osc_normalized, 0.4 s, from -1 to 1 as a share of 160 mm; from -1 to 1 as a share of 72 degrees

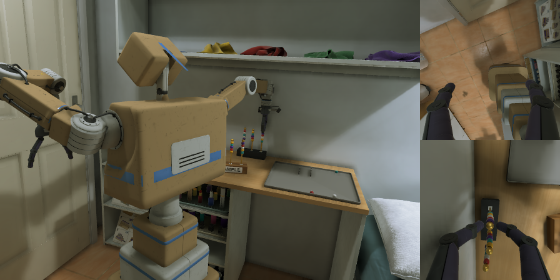R 40 -818 173, 0 0 -100, -32 95 0, 22, tips 0 -20 146, 0 19 147. L 409 216 137, 0 0 -100, 0 -100 0, 126, tips 0 75 146, 0 -74 147. Base. Camera -703 688 521, 58 -77 -25, -79 -61 5

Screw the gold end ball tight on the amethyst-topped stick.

[-0.004, -0.004, 0.001, 0.000, 0.002, 0.486, 0.65, 0.000, 0.000, 0.000, 0.000, 0.000, 0.000, 0.000, 0.000, 0.000, 0.000, 0.000, 0.000, -1.00, 0.000, 0.000, 0.000, 0.000, 0.000, 0.000, 0.000, 0.000, 0.000]
